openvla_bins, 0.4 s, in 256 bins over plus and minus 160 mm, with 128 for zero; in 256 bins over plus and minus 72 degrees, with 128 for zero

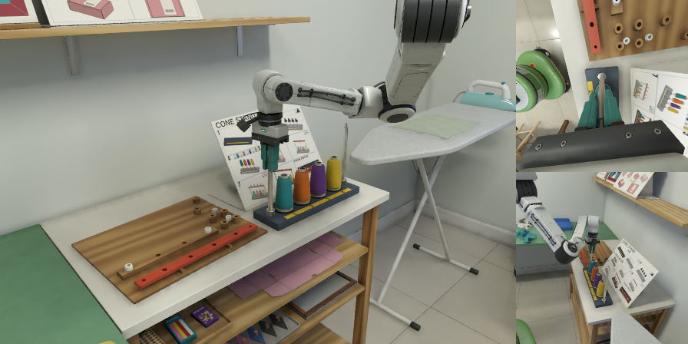R 34 -18 1144, 2 93 37, -72 -25 64, 14. Base. Camera 1396, -2 -93 -38

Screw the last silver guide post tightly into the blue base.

128 128 128 127 128 128 64 128 128 128
